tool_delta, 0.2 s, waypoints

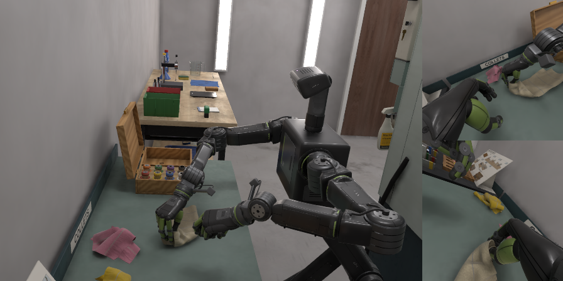R -90 757 1082, -5 97 -22, -61 -21 -77, 0, tips 14 38 125, 25 48 125, 6 50 125, -10 43 56, -22 42 51. L 42 663 982, -14 91 38, 98 17 -5, 40, tips 15 -19 125, 24 -74 125, 6 -75 125, -10 -40 66, -22 -39 59. Base. Camera 792, 2 35 94, 100 -7 0

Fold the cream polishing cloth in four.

R500500500t504522490i496493497m500493495r500499501l500500501 L500500500500500500492t501491499i499504500m500504499r500500500l500500499 B500500500
